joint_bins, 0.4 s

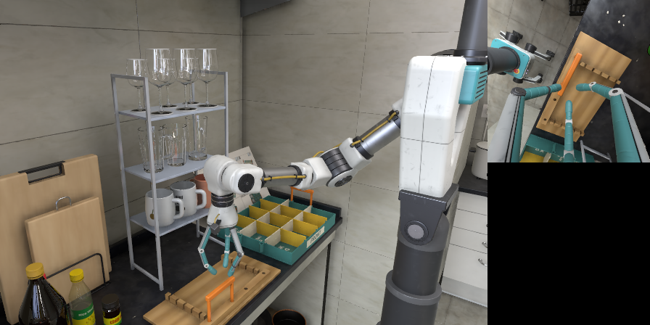R joints 43 -4 -74 85 40 -100 79, 449 185 151, 0 0 -100, 100 -2 0, 36, tips 0 -24 200, 21 12 199, -21 12 200. Torso joints 548. Base. Camera -143 823 746, 60 -74 -31, -77 -63 1

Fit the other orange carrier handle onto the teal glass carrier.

130 122 123 122 128 132 126 52 128 128 128 128 128 128 128 128 128 128 128 128 128
